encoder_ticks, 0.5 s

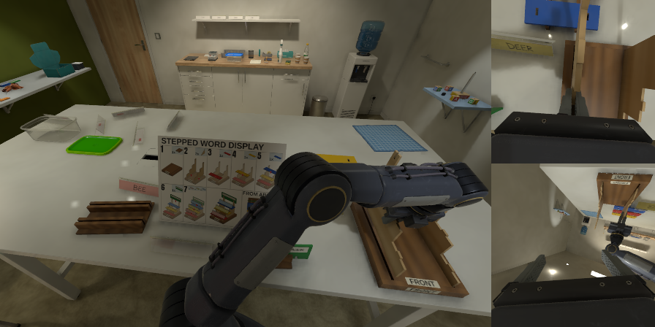R joints 51 -43 -20 125 63 73 59, 254 -372 333, 98 13 -16, -17 92 -34, 110. L joints -39 55 -2 58 -32 76 76, 562 -67 123, 26 16 -95, 51 -86 0, 6. Torso joints 591. Base. Head 37 39. Camera 40 50 616, 61 47 -64, 61 -79 0
2629,1560,1820,3470,2764,2878,2725,110,1602,2669,2029,2703,1685,2914,2912,6,591,0,0,2048,2474,2497

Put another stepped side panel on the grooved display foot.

2629,1560,1820,3470,2764,2878,2725,110,1604,2672,2026,2721,1683,2892,2919,0,591,0,0,2048,2474,2497
